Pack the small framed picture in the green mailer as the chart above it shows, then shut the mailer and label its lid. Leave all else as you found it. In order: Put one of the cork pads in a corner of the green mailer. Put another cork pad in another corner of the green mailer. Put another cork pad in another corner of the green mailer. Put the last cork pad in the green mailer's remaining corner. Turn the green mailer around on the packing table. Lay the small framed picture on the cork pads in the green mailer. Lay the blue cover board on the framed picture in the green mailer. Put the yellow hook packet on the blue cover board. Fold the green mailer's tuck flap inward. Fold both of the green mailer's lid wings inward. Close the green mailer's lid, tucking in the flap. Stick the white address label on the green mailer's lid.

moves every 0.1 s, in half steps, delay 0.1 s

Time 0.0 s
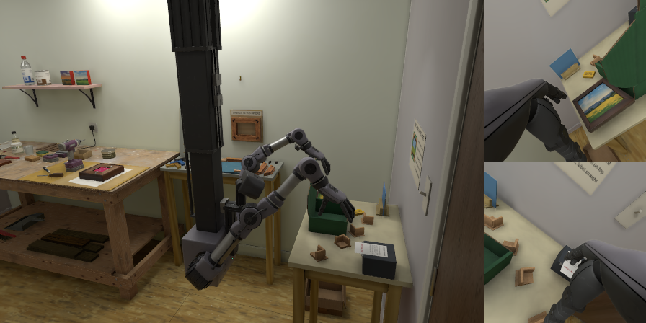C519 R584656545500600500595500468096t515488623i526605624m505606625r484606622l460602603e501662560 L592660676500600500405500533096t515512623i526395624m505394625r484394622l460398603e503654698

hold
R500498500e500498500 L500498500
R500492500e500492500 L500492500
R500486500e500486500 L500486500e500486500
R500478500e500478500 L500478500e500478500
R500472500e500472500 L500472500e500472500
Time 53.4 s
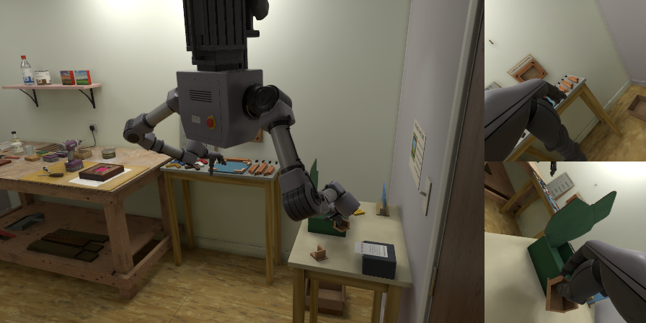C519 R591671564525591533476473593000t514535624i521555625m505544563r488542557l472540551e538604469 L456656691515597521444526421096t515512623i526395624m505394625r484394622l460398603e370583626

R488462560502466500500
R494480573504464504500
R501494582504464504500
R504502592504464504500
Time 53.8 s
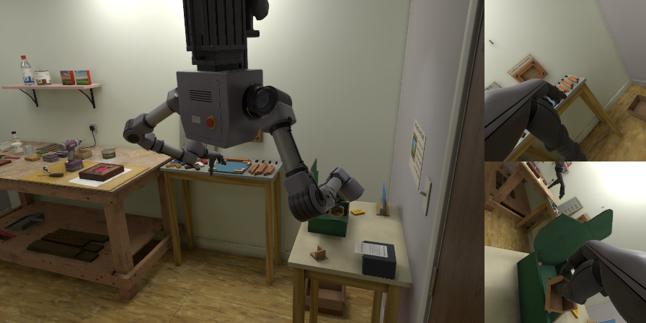C519 R589663578516590540453471584000t515535624i521555625m505545562r488543556l472540551e543609476 L456656691515597521444526421096t515512623i526395624m505394625r484394622l460398603e370583626

R504504598502464502500
R504502594500464500500
R506498590500466500500
R503494582498466498500
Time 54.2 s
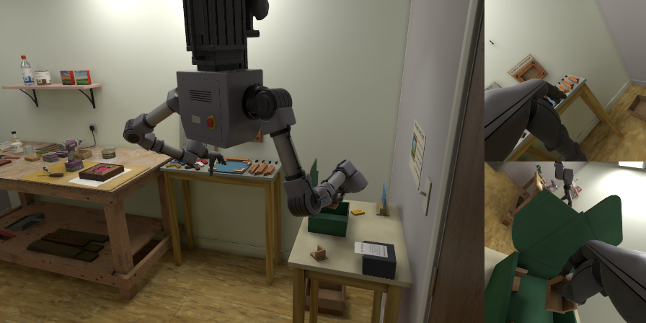C519 R589664598504590544433470568000t515535624i521555625m505545562r488543556l472540551e546622505 L456656691515597521444526421096t515512623i526395624m505394625r484394622l460398603e370583626

R502490576498464498500
R501492566496466498500
R500500558494468499500
R499520542496476498500
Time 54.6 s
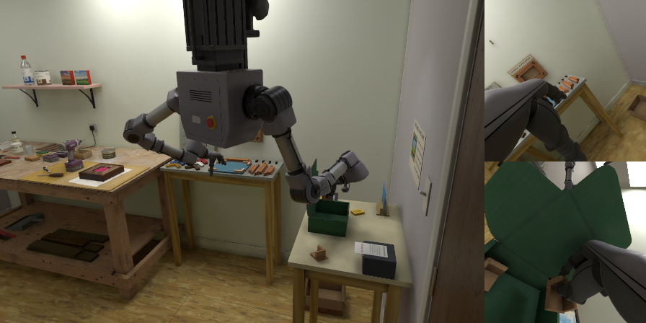C519 R589663614494590542418471549000t515535624i521555625m505545562r488543556l472540551e551623531 L456656691515597521444526421096t515512623i526395624m505394625r484394622l460398603e370583626

R499536524498486500500
R499528508498494500500
hold
hold
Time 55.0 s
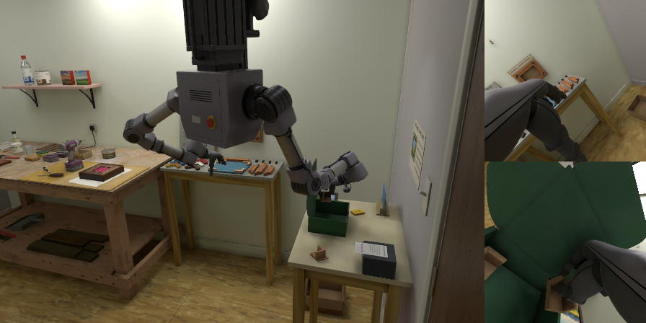C519 R589668619490591540413472542000t515535624i521555625m505545562r488543556l472540551e554620544 L456656691515597521444526421096t515512623i526395624m505394625r484394622l460398603e370583626

R500500500
R500504500
R500514500
R500530500500502500500
R500548498500504500500
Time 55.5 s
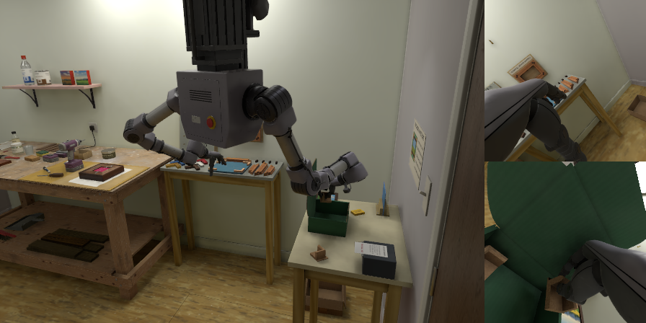C519 R589669618490591540413472542000t515535624i521555625m505545562r488543556l472540551e554620544 L456656691515597521444526421096t515512623i526395624m505394625r484394622l460398603e370583626

R500558498500506500500
R500558498
R502554498500504498500
R502546498
